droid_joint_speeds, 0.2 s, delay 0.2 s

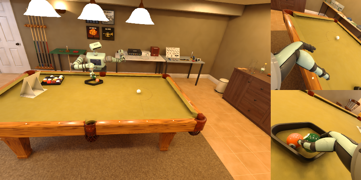R joints 89 36 -61 110 81 -115 150, 552 22 60, 4 34 -94, 94 -33 -8, 24, tips 60 24 95, 18 70 105, 4 51 105. L joints -39 43 112 141 135 -104 139, 244 473 272, 80 -38 -47, -22 -91 35, 81, tips 13 10 103, 18 -89 104, 3 -89 105. Torso joints 110. Base. Camera 2586 453 973, -87 11 -48, 9 99 7

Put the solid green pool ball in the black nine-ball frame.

[-0.12, -0.04, -0.06, -0.04, -0.18, 0.09, -0.05, 0.88, 0.000, 0.000, 0.000, 0.000, 0.000, 0.000, 0.000, 0.000, 0.000, 0.00, 0.00, 0.00, 0.00, 0.00, 0.00, 0.00, 0.00, 0.000, 0.000, 0.000, 0.000, 0.000, 0.000, 0.000, 0.000, 0.000, 0.000, 0.000, 0.000, 0.00]
